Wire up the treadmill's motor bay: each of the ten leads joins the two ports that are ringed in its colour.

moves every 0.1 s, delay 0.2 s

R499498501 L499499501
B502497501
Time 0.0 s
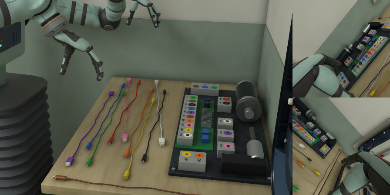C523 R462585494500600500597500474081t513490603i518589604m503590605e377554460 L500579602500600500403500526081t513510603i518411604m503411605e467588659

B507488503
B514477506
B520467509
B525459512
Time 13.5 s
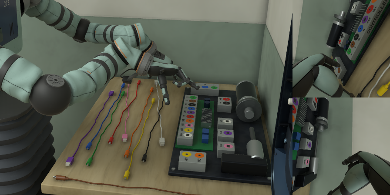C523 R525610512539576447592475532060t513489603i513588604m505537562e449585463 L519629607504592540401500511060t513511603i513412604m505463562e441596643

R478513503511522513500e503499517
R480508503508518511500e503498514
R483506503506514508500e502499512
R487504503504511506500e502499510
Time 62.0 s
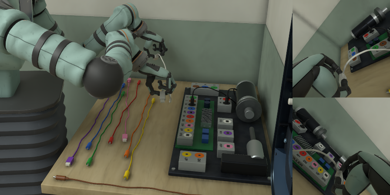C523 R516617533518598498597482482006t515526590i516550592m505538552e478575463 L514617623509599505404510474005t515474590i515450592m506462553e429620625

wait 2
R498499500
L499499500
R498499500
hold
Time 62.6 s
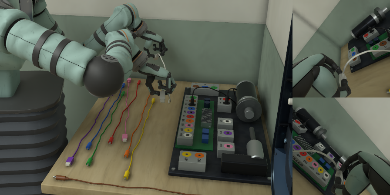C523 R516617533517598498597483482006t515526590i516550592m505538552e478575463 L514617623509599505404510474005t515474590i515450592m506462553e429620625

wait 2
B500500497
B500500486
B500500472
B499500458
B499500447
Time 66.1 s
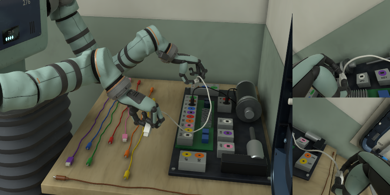C523 R507615479518597516589491456006t515526591i515550592m505538552e424572432 L545615553536591479412525460005t515474590i515450592m506462553e463620597

R523501505506493498500 L515498499491484495500e510494491
R523502505506493499500 L515498498491484495500e511493490
R522502506506493499500 L515498498491485495500e511492490
R522501505505493498500 L515499498491485495500e513491492
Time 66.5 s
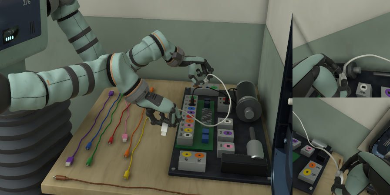C523 R518616482517595526594492466006t515526591i515550592m505538552e428573436 L552614552547585476427523436005t515474590i515450592m506462553e467617594

R521500505505493498500 L514502498490484495500e512491490
R519499505506493498500 L513507498490484495500e507493486
R518498504506493498500 L513512498490484495500e504494483
R516498503505493498500 L512516498491484495500
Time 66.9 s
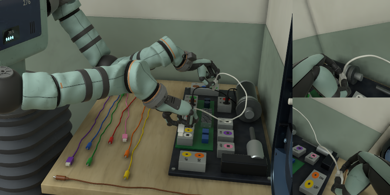C523 R528617484515592535597493476005t515526591i515550592m505538552e433573441 L560615551559577477446517418005t515474590i515450592m506462553e471614589

R514498503505493499500t501515491i503486491 L510519498491485495500
R512498502506493498500t500511494i502490494m500500499 L509519497490485495500
R509501502506493498500t500508496i502492496 L508519498490485496500
R505509501505493498500 L507526499493488497500
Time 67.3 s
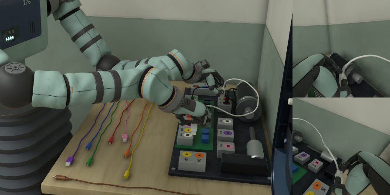C523 R535617486512589545599493486006t515526591i515550592m505538552e437573446 L566623550569570482468508406005t515474590i515450592m506462553e472612581

R503515501504493499500m500500501 L507533499496493498500
R501512501503496499500 L504523500498497499500
Rt501510495i501490494 L500507501
Rt500508496i500492496 L498499501500500500500
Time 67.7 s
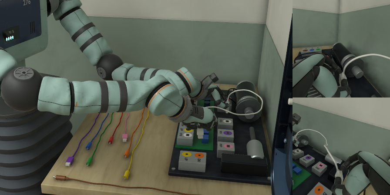C523 R538621486509585553600492496006t515526590i516550592m505538552e439578451 L569636550575565487483500401005t515474590i515450592m506462553e473609576

R497498500499500500500
hold
hold
R499498501
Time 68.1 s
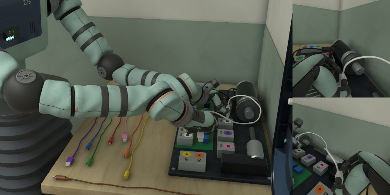C523 R538622486509585553600492496006t514526590i515550592m505538553e439578451 L569636550575565487483500401005t515474590i515450592m506462553e473609576

hold
L499500500501500500500
L500503500502499501500
L500505500503498502500
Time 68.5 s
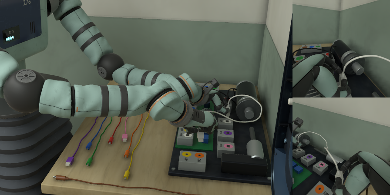C523 R538622486509585553600492496006t514526590i515550592m505538553e439578451 L570637550575565487483500401005t515474590i515450592m506462553e473609576

L499505500
L499504500
L499502500
L498501501
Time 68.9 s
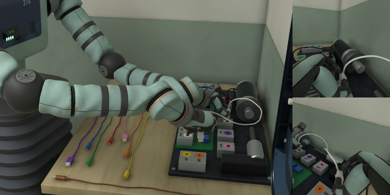C523 R538622486509585553600492496006t514526590i515550592m505538553e439578451 L570640550574567491485503401005t515474590i515450592m506462553e475607574

L498501501
L499501500
hold
hold
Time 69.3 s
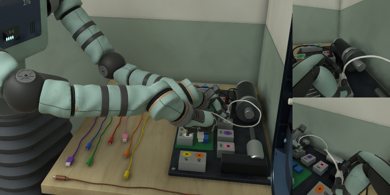C523 R538622486509585552600492496006t514526590i515550592m505538553e439578451 L570641550574567491485503401005t515474590i515450592m506462553e475607574

hold
hold
hold
hold
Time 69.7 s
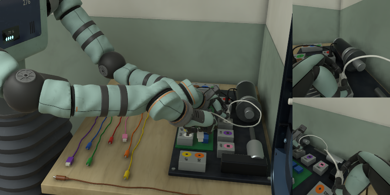C523 R538622486509585552600492496006t514526590i515550592m505538553e439578451 L570641550574567491485503401005t516474590i515450592m506462553e475607574

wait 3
L499502500500501499500t501479487i505521484
L498504500501501499500t503474482i507525478
L498505500501500499500t503473481i507526477
L499506499t503472480i507527476
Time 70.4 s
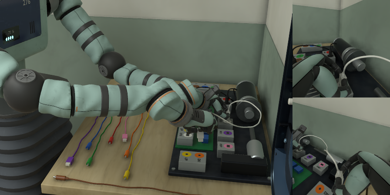C523 R538622486509585552600492496006t514526590i515550592m505538553e439578451 L570641550574566491484504401005t516474590i515449592m506462553e475607575

L500506499
L500507500t502472479e499498494
L500507500
L500507500
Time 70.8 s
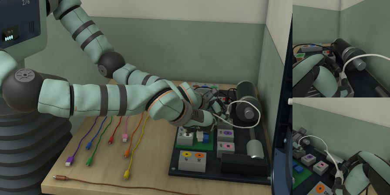C523 R538622486509585552600491496006t514526590i515550592m505538553e439578452 L570642550575565492485505401005t516473590i515449592m506462553e474607573

L500507500
hold
hold
L500502500t501484491i503517490
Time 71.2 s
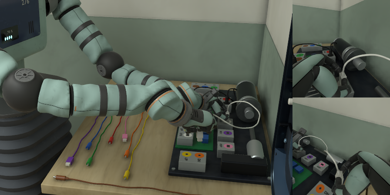C523 R538622486509585553600491496006t514526590i515550592m505538553e439578452 L569642549575565491485505401005t516473590i515449592m506462553e474607573

L499498500500500500500t500501500i500501500
L499498500i500499500
L499498500500500500500t500502500i500498500
L498496500500500506500t500502500i500498500
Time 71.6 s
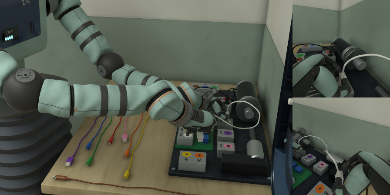C523 R538622486509585553600492496006t514526590i515550592m505538553e439578452 L570642549575566492484505401005t516473590i515449592m506462553e474607573

L499493501501500512500t500503500i500497500
L500492501501500514500t500504500i500497500
L500494501501500515500t499502500m500501503
L501494501501500515500i499499500m500500505
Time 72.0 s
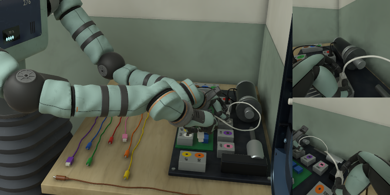C523 R538622486509585552600492496006t514526590i515550592m505538553e439578451 L569641549567574492484504401010t516476590i515446592m506462553e476605571

L501493501501500515500m500500505
L500493501501500515500t499499500m500500505
L500493500501500514500m500500504
L499495500500500509500m500501504
